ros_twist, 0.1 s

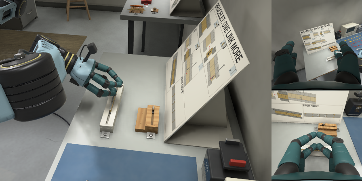R 483 68 82, 86 -14 -50, -15 -99 1, 0, tips 19 -7 131, 19 6 130, -19 6 131, -19 -6 131. L 386 309 393, 84 -46 -30, -51 -85 -15, 112, tips 19 66 131, 19 -66 131, -19 -66 131, -19 66 131. Base. Camera 461 -543 527, 11 79 -60, 99 -11 3

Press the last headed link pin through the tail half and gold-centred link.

right_twist: {linear: {x: -0.002, y: 0.000, z: -0.012}, angular: {x: 0.00, y: 0.00, z: 0.00}}
right_gripper: {position: 0.000}
right_thumb: {thumb_x: 0.000, thumb_y: 0.000, thumb_z: 0.000}
right_index: {index_x: 0.000, index_y: 0.000, index_z: 0.000}
right_middle: {middle_x: 0.000, middle_y: 0.000, middle_z: 0.000}
right_ring: {ring_x: 0.000, ring_y: 0.000, ring_z: 0.000}
left_twist: {linear: {x: 0.000, y: 0.000, z: 0.000}, angular: {x: 0.00, y: 0.00, z: 0.00}}
left_gripper: {position: 0.112}
left_thumb: {thumb_x: 0.000, thumb_y: 0.000, thumb_z: 0.000}
left_index: {index_x: 0.000, index_y: 0.000, index_z: 0.000}
left_middle: {middle_x: 0.000, middle_y: 0.000, middle_z: 0.000}
left_ring: {ring_x: 0.000, ring_y: 0.000, ring_z: 0.000}
cmd_vel: {linear: {x: 0.000, y: 0.000}, angular: {z: 0.00}}
